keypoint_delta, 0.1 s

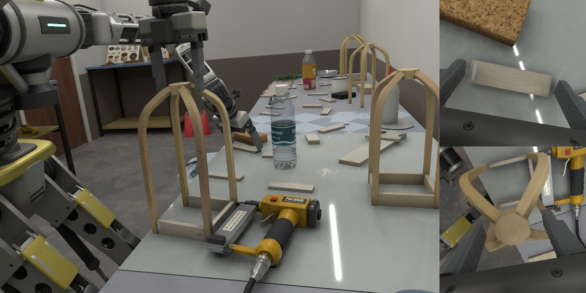R -80 81 663, 0 100 0, 90 0 -43, 70. L 48 333 1101, 36 87 34, 69 0 -73, 110. Base. Camera 359, -3 29 96, 100 9 0

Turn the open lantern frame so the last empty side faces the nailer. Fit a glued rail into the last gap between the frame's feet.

R500512500536500483464500517 L500509500500500500500500500
